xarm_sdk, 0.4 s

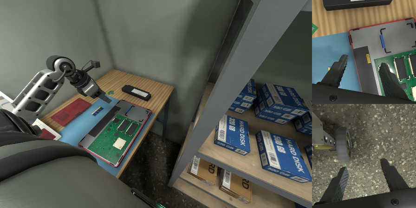R -38 -281 498, 15 -5 -99, 15 -99 8, 60. L 345 440 975, 38 -15 -91, -38 -93 0, 58. Base. Head 28 47. Camera 110 37 1349, 60 32 -73, 47 -88 0
right.set_servo_cartesian([-37.6, -280.9, 497.9, 175.6, -7.8, 9.5])
right.set_gripper_position(461)
left.set_servo_cartesian([345.2, 440.1, 975.4, 180.0, -24.1, -22.0])
left.set_gripper_position(449)
base.move(0.0, 0.0, 0.0)
head.move(28.0, 47.0)

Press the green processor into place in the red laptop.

left.set_servo_cartesian([345.2, 439.7, 975.6, 180.0, -24.2, -22.0])
base.move(0.0, 0.0, -10.7)
